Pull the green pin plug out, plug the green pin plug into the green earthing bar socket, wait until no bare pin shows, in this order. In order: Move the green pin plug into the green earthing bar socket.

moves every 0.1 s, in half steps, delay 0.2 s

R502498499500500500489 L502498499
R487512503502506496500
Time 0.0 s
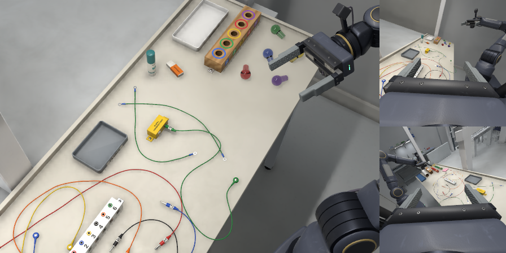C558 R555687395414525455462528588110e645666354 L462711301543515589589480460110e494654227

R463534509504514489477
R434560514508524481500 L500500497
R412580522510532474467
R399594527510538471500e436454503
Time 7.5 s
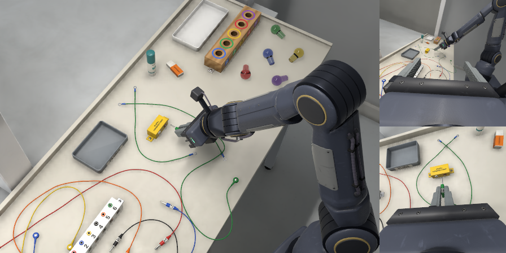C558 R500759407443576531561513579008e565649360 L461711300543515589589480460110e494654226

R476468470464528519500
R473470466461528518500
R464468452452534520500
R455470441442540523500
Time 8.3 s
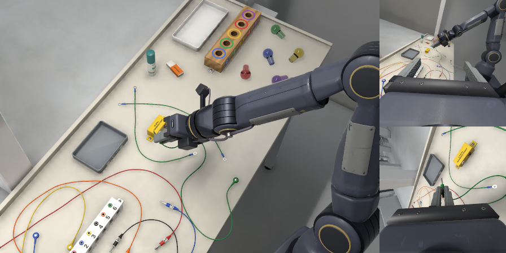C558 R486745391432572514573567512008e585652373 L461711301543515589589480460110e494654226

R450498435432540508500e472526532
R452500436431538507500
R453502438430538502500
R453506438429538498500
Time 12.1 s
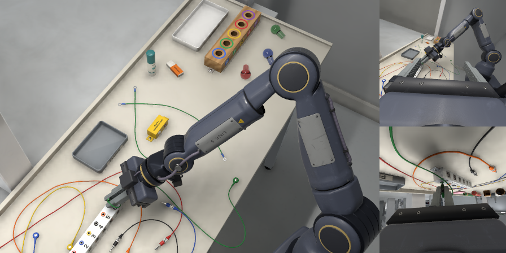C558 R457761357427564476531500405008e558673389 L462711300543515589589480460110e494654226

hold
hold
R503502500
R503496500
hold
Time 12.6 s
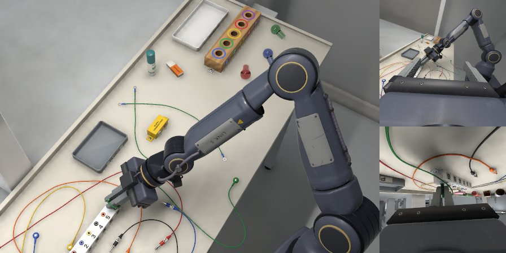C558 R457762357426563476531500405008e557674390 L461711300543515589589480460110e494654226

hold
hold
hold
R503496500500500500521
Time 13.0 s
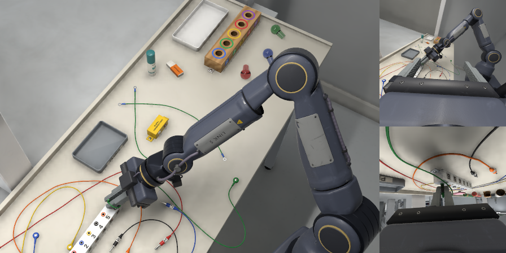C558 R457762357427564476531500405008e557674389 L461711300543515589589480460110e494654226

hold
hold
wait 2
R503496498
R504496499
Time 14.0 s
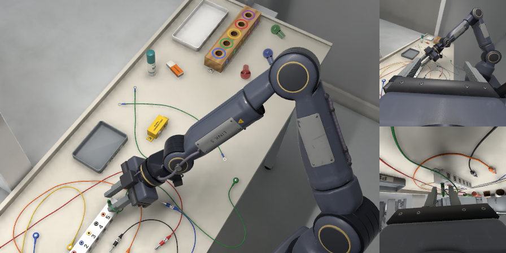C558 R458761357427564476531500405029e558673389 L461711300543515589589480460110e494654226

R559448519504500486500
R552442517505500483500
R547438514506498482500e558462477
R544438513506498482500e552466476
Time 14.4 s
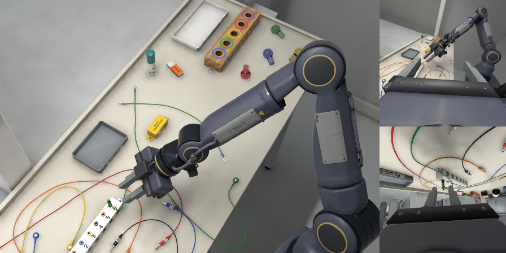C558 R468754360430568478531500405029e570666388 L461711301543515589589480460110e494654226

R537446511505500483500e540472476
R526460507503500488500
R514478504502500493500
hold
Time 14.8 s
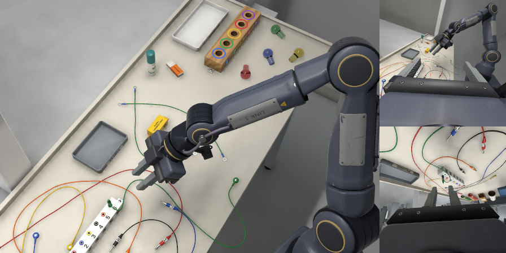C558 R477741363439577480531500405029e581659382 L461711301543515589589480460110e494654226

R503500500
hold
hold
hold
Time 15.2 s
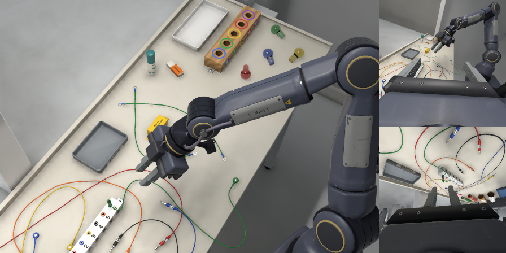C558 R479739364442579481531500405029e583657381 L461711301543515589589480460110e494654226

hold
hold
hold
hold
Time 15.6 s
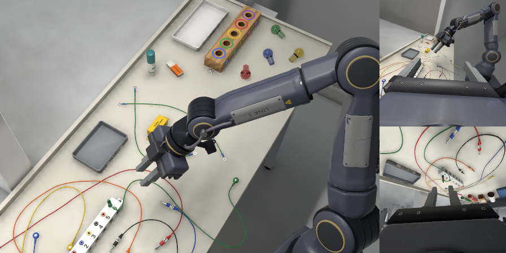C558 R479739364442579481531500405029e583658381 L461711301543515589589480460110e494654226

hold
hold
hold
hold
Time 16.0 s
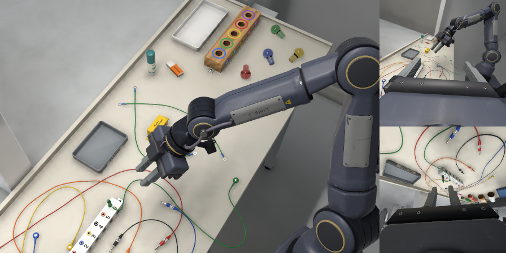C558 R479739364442579481531500405029e583658381 L461711301543515589589480460110e494654226

hold
hold
hold
hold
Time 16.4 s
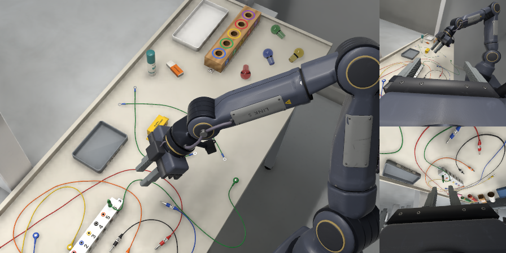C558 R479739364442579481531500405029e583658381 L461711301543515589589480460110e494654226

hold
hold
hold
hold
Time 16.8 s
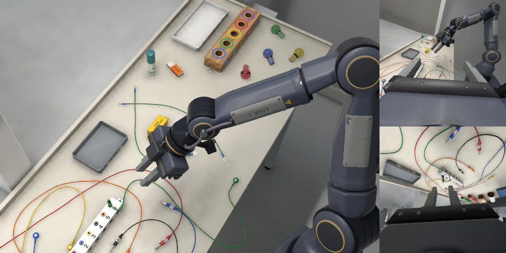C558 R479739364442579481531500405029e583658381 L461711301543515589589480460110e494654226

done
